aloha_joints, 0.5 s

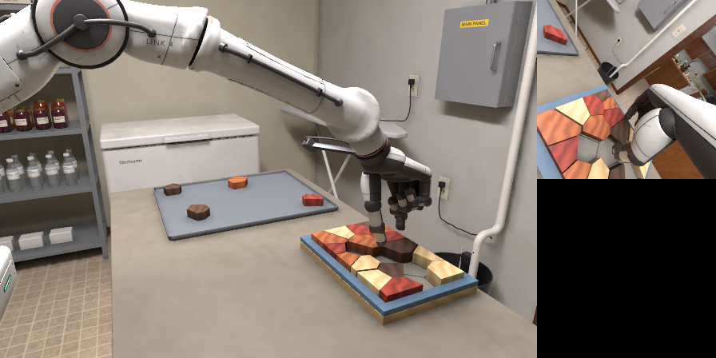R joints 2 54 61 11 33 -51, 895 16 924, 8 -14 -99, 91 41 2, 39, tips 21 24 177, 22 109 178, 8 61 105, -14 56 92, -31 57 82. Torso joints 554. Base. Camera 390 -571 1283, 35 88 -32, 93 -37 -2
[0.031, 0.943, 1.062, 0.185, 0.568, -0.892, 0.29, 0.021, 0.024, 0.177, 0.022, 0.109, 0.178, 0.008, 0.061, 0.105, -0.014, 0.056, 0.092, -0.031, 0.057, 0.082, 0.554, 0.000, 0.000, 0.000]

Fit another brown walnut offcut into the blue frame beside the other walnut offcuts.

[-0.002, 0.850, 1.224, 0.500, 0.722, -1.510, 0.29, 0.021, 0.024, 0.177, 0.022, 0.108, 0.178, 0.008, 0.061, 0.105, -0.014, 0.057, 0.093, -0.030, 0.056, 0.084, 0.554, 0.000, 0.000, 0.000]
